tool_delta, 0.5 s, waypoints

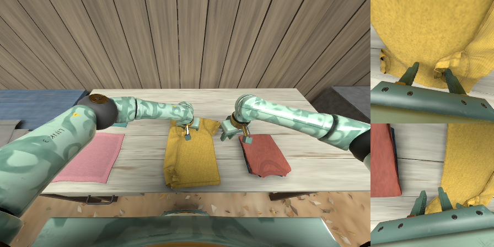R 194 499 305, -10 99 4, -95 -8 -32, 30. L 30 570 411, 17 94 31, -97 10 22, 65. Base. Head 0 52. Camera 1380, 0 79 61, 100 0 0

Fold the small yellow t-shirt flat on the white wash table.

R461477501504496532500 L502474502501500500500 B500500500
